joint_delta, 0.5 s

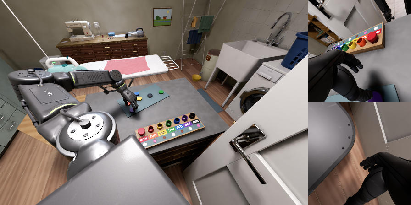R joints 1 15 -108 24 -34 -19 139, 41 -260 356, -48 -8 -87, 87 -2 -48, 81, tips 13 -10 103, 18 89 104, 3 90 105, -11 90 102, -24 88 86. L joints 82 109 -104 102 128 -68 -96, 277 473 871, 0 0 -100, -27 96 0, 48, tips 12 -9 105, 20 -70 105, 5 -69 105, -8 -34 55, -18 -33 49. Torso joints 692. Base. Head 48 47. Camera 104 61 1362, 46 51 -73, 74 -67 0

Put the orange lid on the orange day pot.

Rt500500500i500500500r500500500 L504451455294591558511501t500500500i500500499m500500501r500500499l500500500 B500500500
